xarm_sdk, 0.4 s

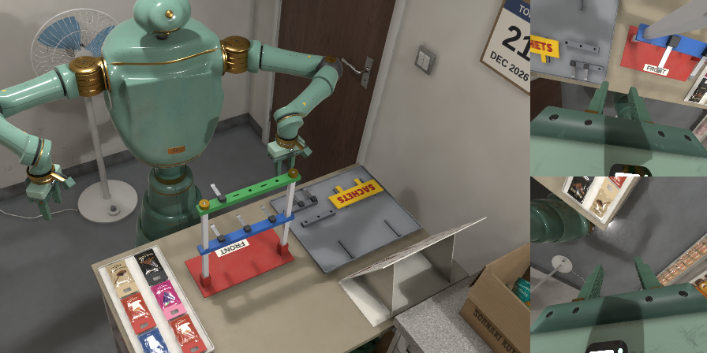R 399 -411 353, 1 0 -100, 87 -49 0, 55. L 393 295 293, 5 0 -100, 16 -99 0, 36. Base. Camera 1556 -291 1543, -65 29 -70, 35 94 7
right.set_servo_cartesian([398.6, -410.5, 353.0, 179.8, -0.3, 60.4])
right.set_gripper_position(425)
left.set_servo_cartesian([393.3, 294.7, 293.2, 179.7, -3.1, 9.5])
left.set_gripper_position(276)
base.move(0.0, 0.0, 0.0)

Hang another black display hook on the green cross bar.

right.set_servo_cartesian([398.6, -410.6, 351.8, 179.7, -0.3, 60.4])
left.set_servo_cartesian([359.3, 357.2, 205.7, 179.9, -3.1, 9.5])
base.move(0.0, -0.2, 0.0)
